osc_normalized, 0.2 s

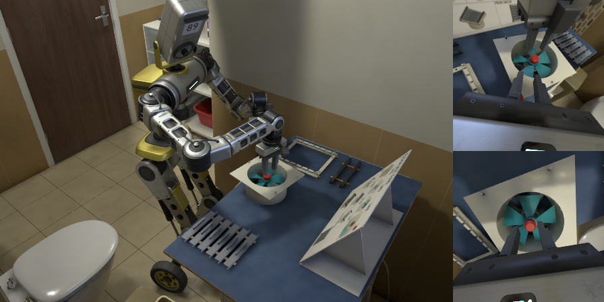R 479 -154 956, 0 0 -100, -51 -86 0, 37. L 435 -49 979, 39 -72 -58, -88 -48 1, 22. Base. Camera 722 -1214 1810, -30 76 -58, 94 35 -1

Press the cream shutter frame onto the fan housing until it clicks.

[0.000, -0.154, 0.098, 0.000, 0.000, 0.000, 0.33, 0.112, 0.190, 0.086, 0.055, 0.059, 0.135, 0.60, 0.000, 0.000, 0.000]
